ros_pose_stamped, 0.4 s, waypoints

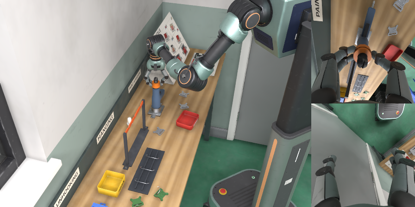R 410 -457 413, 0 0 -100, 0 100 0, 126, tips 0 -75 146, 12 74 147, -12 74 147. L 443 418 184, 0 0 -100, -52 -85 0, 34, tips 0 26 145, 12 -24 146, -12 -26 146. Base. Camera -873 1089 1233, 70 -35 -63, -46 -89 -1
right_pose: {position: {x: 0.4096, y: -0.4574, z: 0.4127}, orientation: {x: 0.000, y: -1.000, z: -0.001, w: 0.001}}
right_gripper: {position: 0.1261}
right_thumb: {thumb_x: 0.0000, thumb_y: -0.0749, thumb_z: 0.1456}
right_index: {index_x: 0.0115, index_y: 0.0736, index_z: 0.1467}
right_middle: {middle_x: -0.0115, middle_y: 0.0736, middle_z: 0.1467}
left_pose: {position: {x: 0.4425, y: 0.4183, z: 0.1837}, orientation: {x: 0.963, y: -0.271, z: 0.001, w: 0.001}}
left_gripper: {position: 0.0342}
left_thumb: {thumb_x: 0.0000, thumb_y: 0.0258, thumb_z: 0.1449}
left_index: {index_x: 0.0115, index_y: -0.0244, index_z: 0.1459}
left_middle: {middle_x: -0.0115, middle_y: -0.0264, middle_z: 0.1461}
base: {forward: 0.0000, left: 0.0000, turn_left: 0.000}

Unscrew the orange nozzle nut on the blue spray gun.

right_pose: {position: {x: 0.4089, y: -0.4568, z: 0.4131}, orientation: {x: 0.000, y: -1.000, z: 0.000, w: 0.000}}
left_pose: {position: {x: 0.4400, y: 0.4206, z: 0.1850}, orientation: {x: 0.984, y: 0.176, z: 0.000, w: -0.001}}
left_gripper: {position: 0.0200}
left_thumb: {thumb_x: 0.0000, thumb_y: 0.0041, thumb_z: 0.1370}
left_index: {index_x: 0.0115, index_y: -0.0085, index_z: 0.1409}
left_middle: {middle_x: -0.0115, middle_y: -0.0069, middle_z: 0.1402}
base: {forward: -0.0001, left: 0.0000, turn_left: 0.000}
